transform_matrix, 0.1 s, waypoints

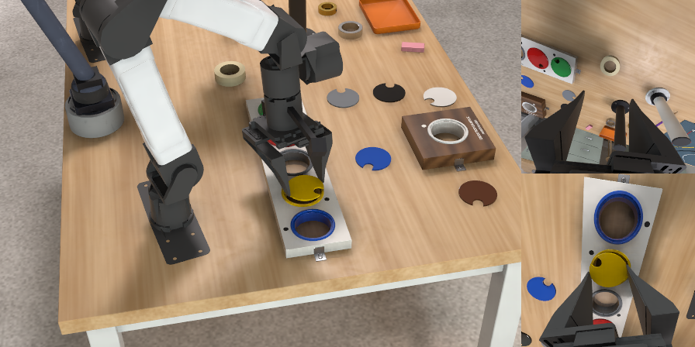R 269 -343 37, 2 -14 -99, -99 -15 0, 59. L 265 51 175, 12 -11 -99, 4 99 -11, 75. Camera -92 -1248 889, 23 72 -65, 94 -34 -5
right matrix: 0.149 -0.989 0.017 0.269 -0.979 -0.150 -0.138 -0.343 0.139 0.004 -0.990 0.037; gripper: 0.059
left matrix: -0.992 0.037 0.117 0.265 0.024 0.993 -0.112 0.051 -0.120 -0.108 -0.987 0.175; gripper: 0.075

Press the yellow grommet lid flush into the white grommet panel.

right matrix: 0.149 -0.989 0.017 0.266 -0.979 -0.150 -0.138 -0.345 0.139 0.004 -0.990 0.033; gripper: 0.049
left matrix: -0.993 0.025 0.112 0.265 0.013 0.994 -0.107 0.050 -0.114 -0.104 -0.988 0.175
